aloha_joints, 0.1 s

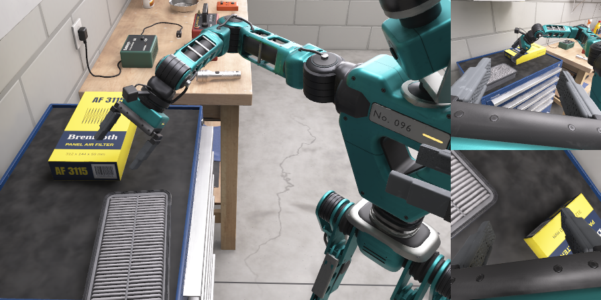R joints 79 96 -74 120 -115 60 9, 455 -463 115, 67 -16 -72, 22 -89 40, 94. L joints 46 26 6 127 -71 83 -15, 336 108 332, 9 -99 -7, -99 -7 -15, 94. Torso joints 228. Camera 823 258 698, -55 -57 -60, -72 69 0
[0.806, 0.447, 0.113, 2.212, -1.239, 1.451, -0.267, 1.00, 1.382, 1.675, -1.289, 2.087, -2.011, 1.052, 0.150, 1.00, 0.228]

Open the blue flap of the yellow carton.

[0.808, 0.447, 0.112, 2.211, -1.239, 1.451, -0.267, 1.00, 1.353, 1.757, -1.310, 2.039, -1.888, 0.913, -0.156, 1.00, 0.228]
